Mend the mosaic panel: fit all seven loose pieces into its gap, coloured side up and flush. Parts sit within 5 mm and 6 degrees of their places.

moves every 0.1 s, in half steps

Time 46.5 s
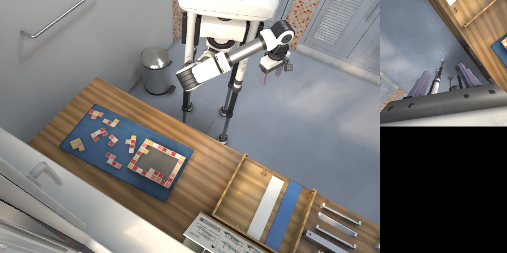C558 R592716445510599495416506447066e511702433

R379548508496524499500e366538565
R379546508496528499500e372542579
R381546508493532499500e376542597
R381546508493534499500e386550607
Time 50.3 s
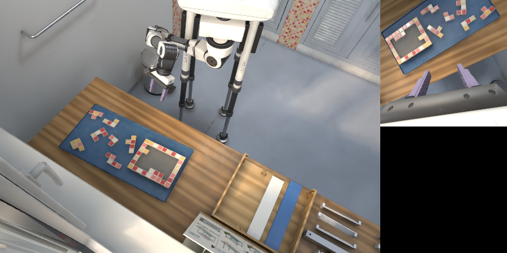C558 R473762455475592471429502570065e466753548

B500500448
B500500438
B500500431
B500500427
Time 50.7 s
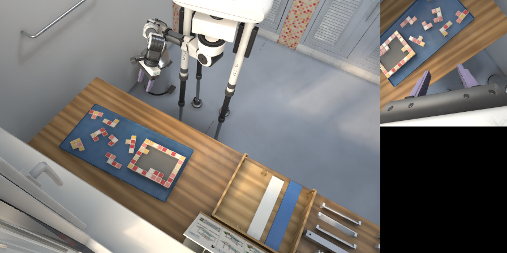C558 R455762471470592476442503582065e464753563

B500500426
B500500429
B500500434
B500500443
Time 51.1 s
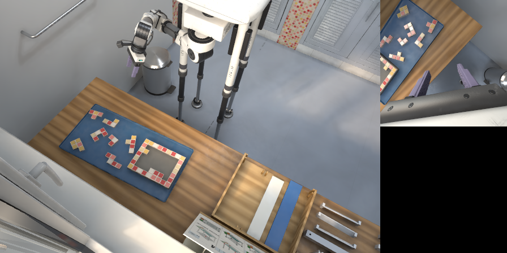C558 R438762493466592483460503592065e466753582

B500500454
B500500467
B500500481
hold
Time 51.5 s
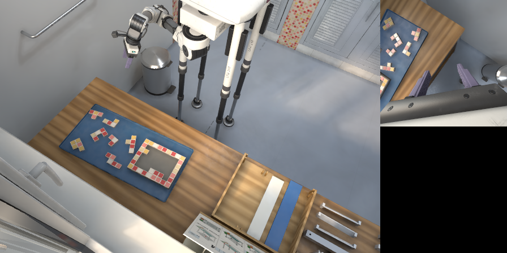C558 R431762506464592486470503595065e468753591

hold
hold
hold
hold
E506500
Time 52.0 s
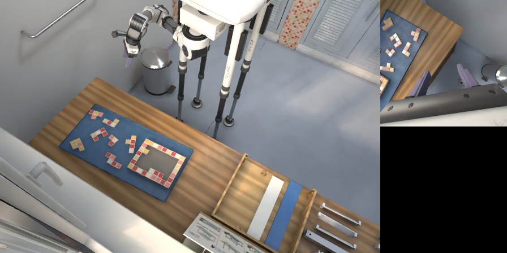C558 R431762506464592486470503595065e468753591

E528499
E561497
E595495
E619494
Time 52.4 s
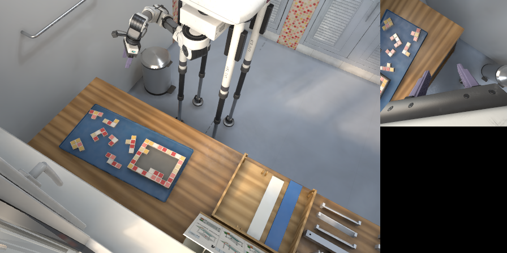C558 R431762506464592486470503595065e468753591

E627493
E617494
E589495
E553497
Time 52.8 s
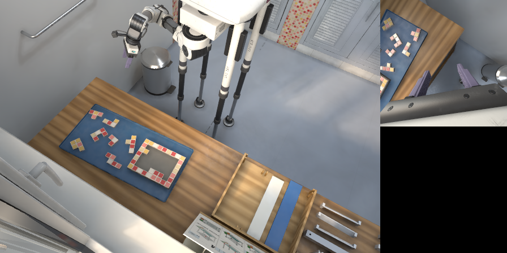C558 R431762506464592486470503595065e468753591

hold
hold
hold
hold
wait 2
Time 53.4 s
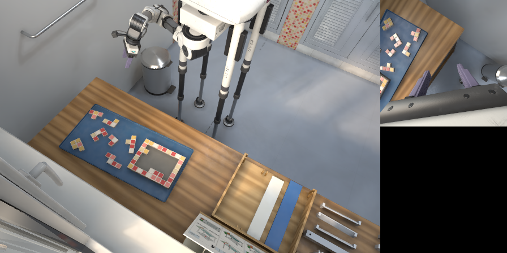C558 R431762506464592486470503595065e468753591

R482516478500502500500e491476496
R460532454499504503500e482444494
R443546434499512505500
R435554425497520511500
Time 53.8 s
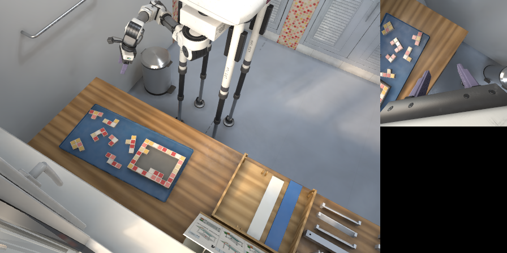C558 R424768498462592488474502597065e464746588

R428558417498528515500
R426560414499532517500
R426560414500534519500
R426562414500534519500
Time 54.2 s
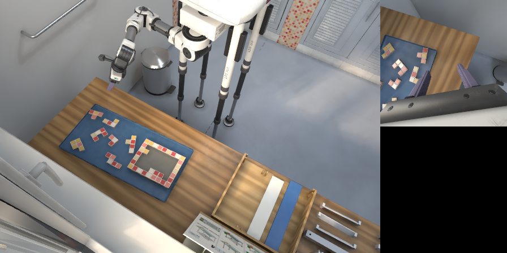C558 R409780481451587497495501600065e447745572

R427564416502534518500e431504390
R428564417502534518500
R435564425503530517500
R445564433504526514500
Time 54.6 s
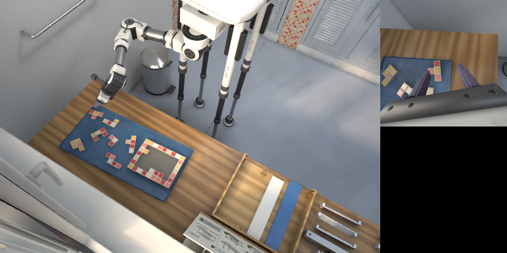C558 R394793464441580511519500598065e434747548

R463558455502516511500
R481550476500508504500
R493530493
hold
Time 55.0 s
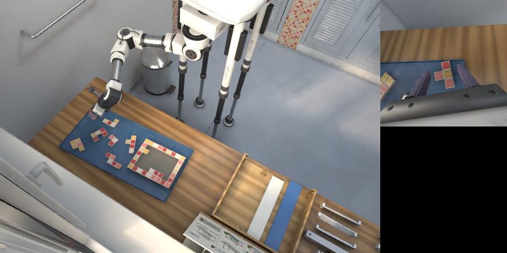C558 R389803458439578517526500596065e431752538

hold
hold
R497510495
R495520491
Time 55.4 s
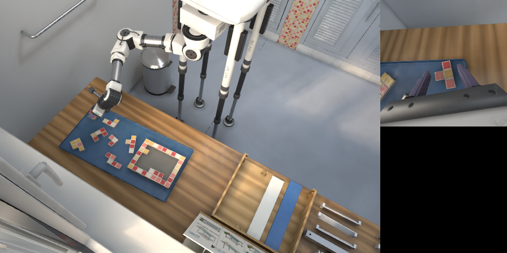C558 R389805457439578517526500596065e431752538

R496526493
R499522498
R500514500
R500508500500500500476
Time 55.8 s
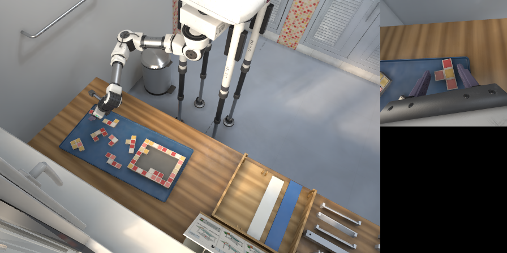C558 R388809457439578517526500596065e431755537

hold
hold
hold
hold
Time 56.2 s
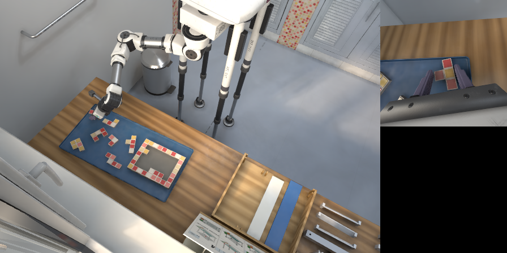C558 R388809457439578517526500597048e431755537

hold
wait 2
R500498500
R500486500
R503472498500498500500
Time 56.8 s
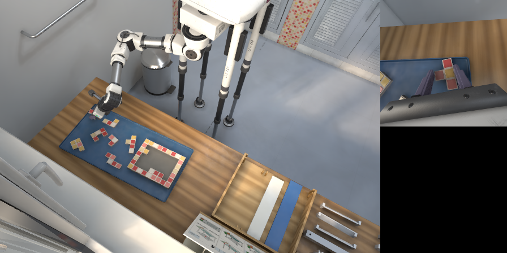C558 R388807456439578516526500597048e431754537

R513458490501488502500
R527450479501474502500
R549460461500456500500
R566474448499440498500
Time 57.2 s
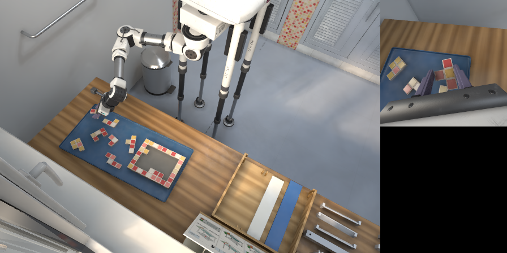C558 R396799450437577502503500600048e431749539

R576486440498430501500
R579490438498428501500
R580494439500428500500
R580496439499428498500
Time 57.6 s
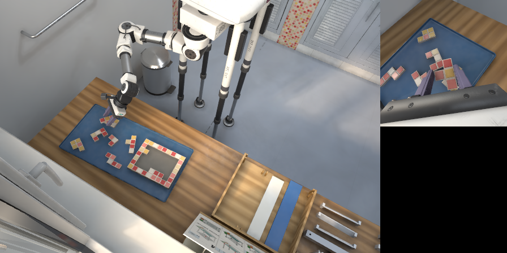C558 R413797438444577470453499588048e433747544

R579498438499428498500
R579498438499428498500e501490506
R578498436500428500500e497484499
R579498438498426501500e496484490
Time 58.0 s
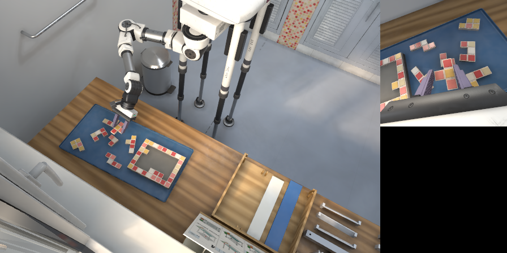C558 R429796425466577446415499553048e433745545

R581500437499426498500e492480479
R579500438499428498500e489480467
R578498436499428498500
R579498438499428498500
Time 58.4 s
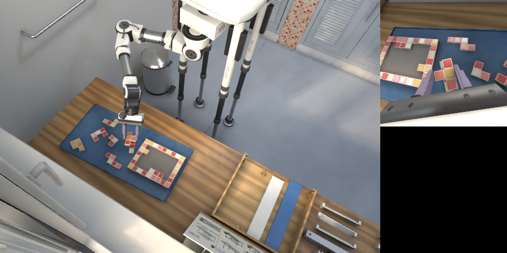C558 R446796412499578437400500502048e431741539

R579500438499428498500
R579500438498428501500
R579502438498428501500
R579502438500426500500
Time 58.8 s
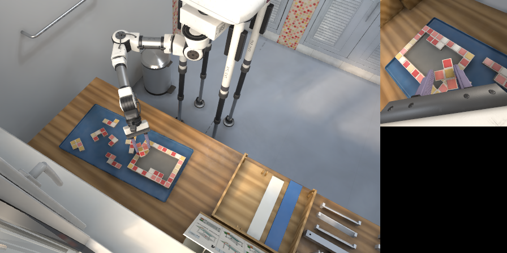C558 R463797398530578444412500452048e428743523

R579504438500426500500
R577504441497430499500
R569508448497438499500
R557512456498448501500
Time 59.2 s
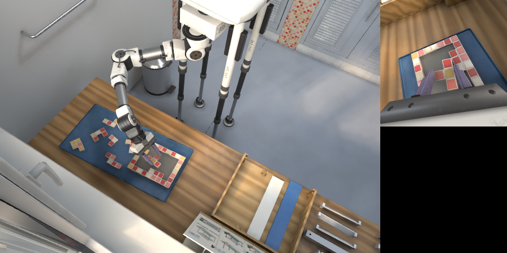C558 R478798387553577465444500417048e430752499

R538518470498464501500
R520524483500480500500
R507516493
hold
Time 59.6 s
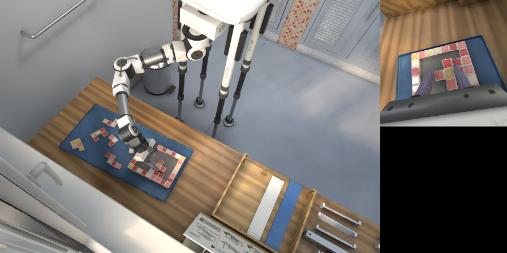C558 R482802383557577472456500410048e433755489

hold
hold
R500502500
R502508499498500501500
R504510500499498503500
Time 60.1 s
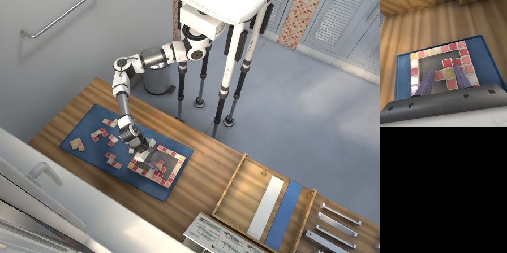C558 R482803383557577472456500410048e433755489

R504508500
R502506499
R499508498
R499508498
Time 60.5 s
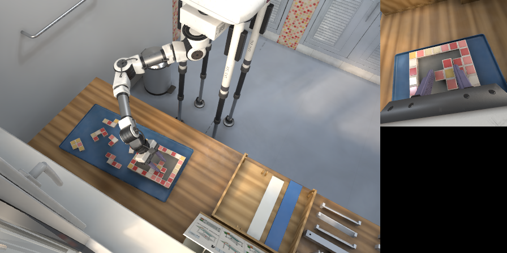C558 R483804383556578472456500410048e434756489

R499506498
R499506498
hold
hold
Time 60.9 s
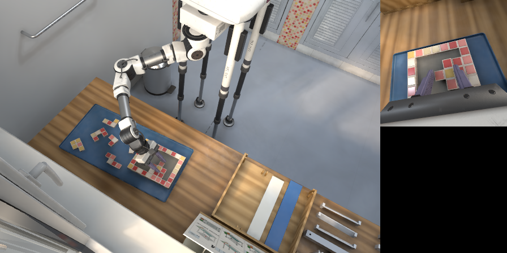C558 R483805383556578472456500410048e434756488

hold
R500500500500500500510
R500500500500500500509
hold
hold
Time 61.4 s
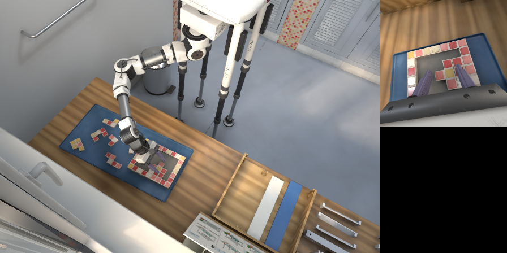C558 R483805383556578472456500410057e434756488

R498494501
R498482501
R490470499500508500533
R471466502501524502500
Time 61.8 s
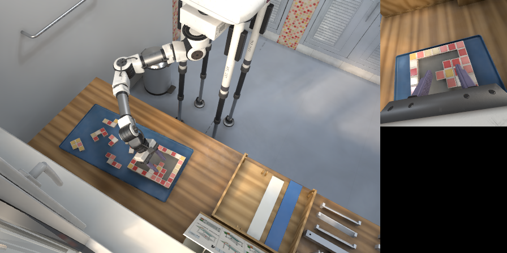C558 R481801383555578470453500412057e433755489

R445472503502542503500
R423482505505560504500
R410492506508572505500
R403496506508576505500
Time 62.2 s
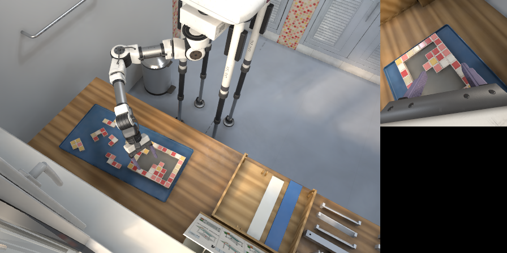C558 R465798384535581453419500441090e430746500

R403500506508576505500
R403502506507576503500e498444527
R403502506508578502500e502450511
R403504506509578499500
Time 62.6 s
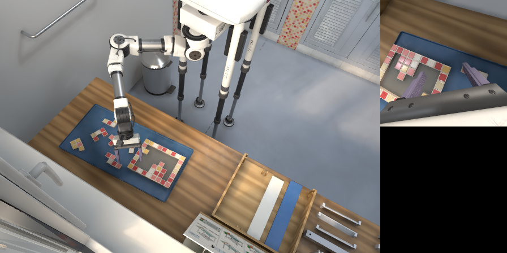C558 R444798385504584446400500493090e429734505

R404506505509576499500
R410514506509572499500
R426520505506560499500
R453534503503540498500
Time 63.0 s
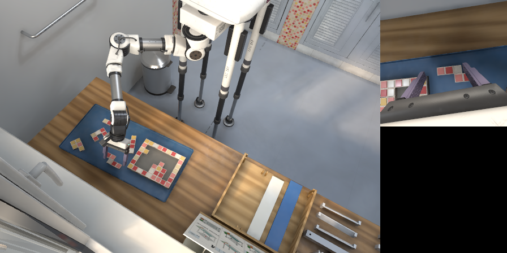C558 R427801386481587454408501539090e430729501

R473534502502522499500
R490520499
hold
hold
hold
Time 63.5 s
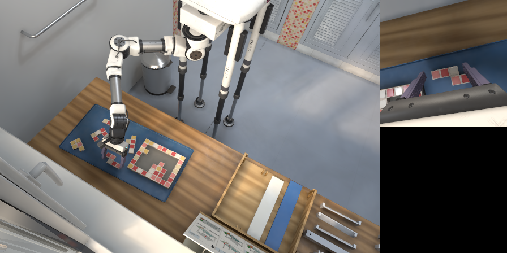C558 R425805386478587455410501544090e430730500

R500510500
R502518499
R502522499
R500518500
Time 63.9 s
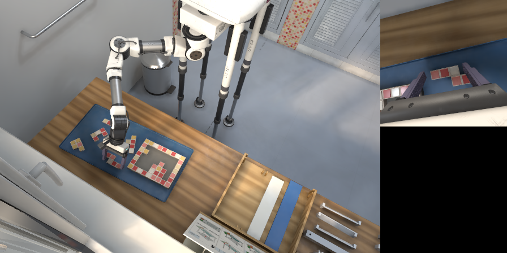C558 R425808386479587455410500544090e430732499

R500512500
R500506500500500500476
hold
hold
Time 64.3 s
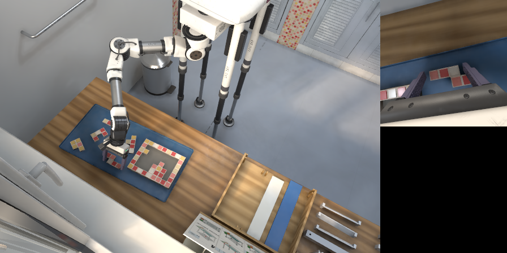C558 R425809386478587455410500544090e430733499

hold
hold
hold
R500498500
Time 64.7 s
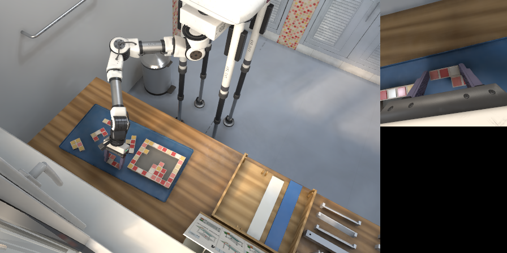C558 R425809386478587455410500544073e430733499

R500486500
R502472499500502500504
R510456501500510500500
R522448501501522502500
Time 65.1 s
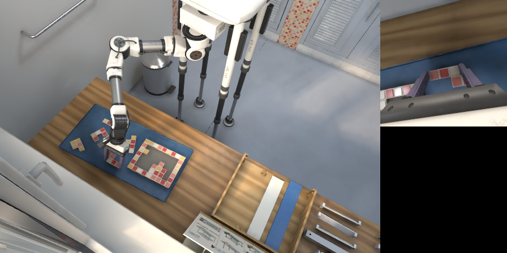C558 R425804386477587456412501547073e430730499

R540458501501542502500
R555474502500558500500
R562488502502566499500
R565494503503570501500
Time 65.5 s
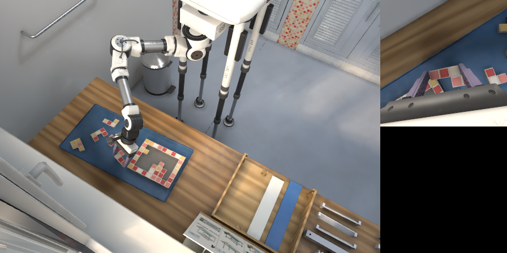C558 R436798386463587467435500576073e434724490

R567496502503572501500
R567498502500572500500
R565500503500570500500
R566502504500570500500
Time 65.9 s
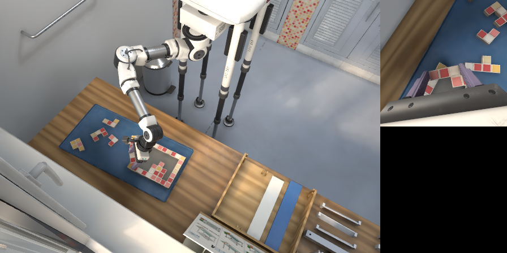C558 R450797387452587490481500598073e442724472

R565502503500570500500
R564504501500568500500
R557510501502560499500
R546514502502550499500
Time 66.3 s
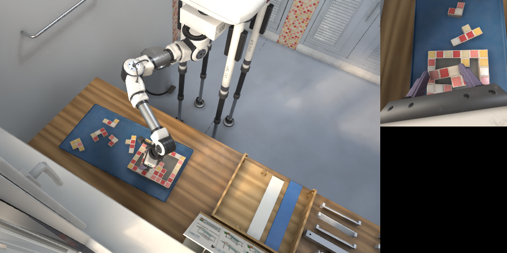C558 R463798387453587514528500596073e451728458

R530522503500534500500
R517524501500518500500
R507518500500506500500
hold
